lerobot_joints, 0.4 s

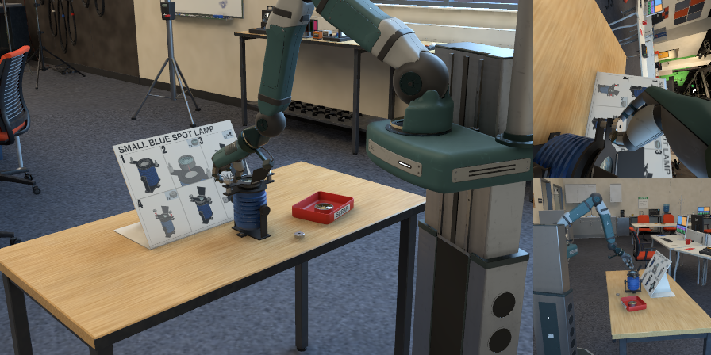R joints 55 47 121 -37 -48, 355 -449 179, -18 -53 -83, 95 -32 0, 11, tips 15 29 124, 15 65 125, 7 44 63. Torso joints 815. Base. Camera 846 1191 745, -33 -89 -31, -94 35 -2
{"j1.pos": 55.1, "j2.pos": 47.5, "j3.pos": 120.7, "j4.pos": -36.6, "j5.pos": -47.8, "grip.pos": 11, "thumb_x.pos": 14.8, "thumb_y.pos": 29.1, "thumb_z.pos": 124.2, "index_x.pos": 15.3, "index_y.pos": 65.1, "index_z.pos": 125.1, "middle_x.pos": 6.6, "middle_y.pos": 44.4, "middle_z.pos": 62.8, "t1.pos": 815.0, "forward.pos": 0.0, "left.pos": 0.0, "turn_left.pos": 0.0}

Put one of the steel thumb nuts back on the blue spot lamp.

{"j1.pos": 58.0, "j2.pos": 45.6, "j3.pos": 114.7, "j4.pos": -18.0, "j5.pos": -6.8, "grip.pos": 0, "thumb_x.pos": 16.3, "thumb_y.pos": 39.6, "thumb_z.pos": 120.9, "index_x.pos": 17.2, "index_y.pos": 55.9, "index_z.pos": 122.2, "middle_x.pos": 6.6, "middle_y.pos": 44.5, "middle_z.pos": 62.8, "t1.pos": 814.9, "forward.pos": -0.1, "left.pos": 0.0, "turn_left.pos": 0.0}
